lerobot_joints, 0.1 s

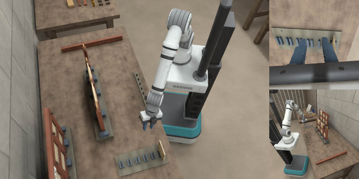R joints -76 33 109 -4 24 -39, 200 547 155, 9 24 -97, -87 -46 -19, 30. Torso joints 551. Base. Camera 177 1111 1334, 9 -56 -82, -99 -16 0
{"j1.pos": -76.2, "j2.pos": 32.7, "j3.pos": 108.9, "j4.pos": -3.6, "j5.pos": 23.6, "j6.pos": -39.4, "grip.pos": 27, "t1.pos": 551.3, "forward.pos": 0.0, "left.pos": 0.0, "turn_left.pos": 0.0}

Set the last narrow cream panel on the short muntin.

{"j1.pos": -81.5, "j2.pos": 39.6, "j3.pos": 94.8, "j4.pos": -1.5, "j5.pos": 39.0, "j6.pos": -34.5, "grip.pos": 27, "t1.pos": 551.3, "forward.pos": 0.0, "left.pos": 0.0, "turn_left.pos": 0.0}
